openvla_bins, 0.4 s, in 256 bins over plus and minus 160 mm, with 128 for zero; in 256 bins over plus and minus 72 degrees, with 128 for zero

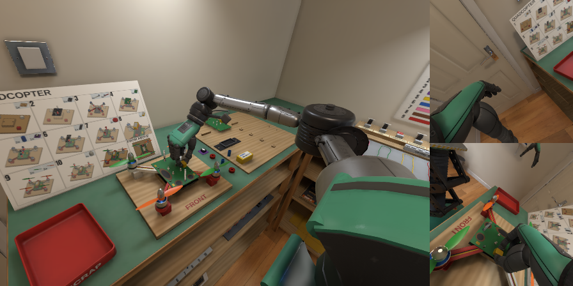R -105 63 587, -9 85 52, -72 30 -63, 1, tips 15 36 124, 16 58 126, 6 44 71, -10 41 63, -21 39 57. L -484 165 58, -11 84 53, 70 44 -56, 96, tips 15 12 123, 21 -106 124, 4 -106 125, -13 -107 122, -28 -104 102. Base. Head -46 26. Camera 1304, 10 -85 -52

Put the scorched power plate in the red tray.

131 108 116 128 128 128 0 128 129 128 128 127 128 128 128 124 128 128 124 128 129 126 128 128 128 128 128 128 255 128 128 128 128 128 128 128 128 128 128 128 128 128 128 128 128 128 128 128 128
